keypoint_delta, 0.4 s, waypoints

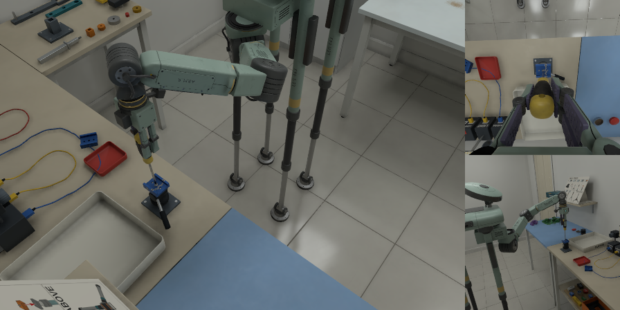R -232 761 680, 0 100 0, 74 0 -67, 31. Base. Camera 1025, -1 76 65, 100 1 0

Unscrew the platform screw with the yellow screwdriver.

R499507499518500472482499529 B500500500
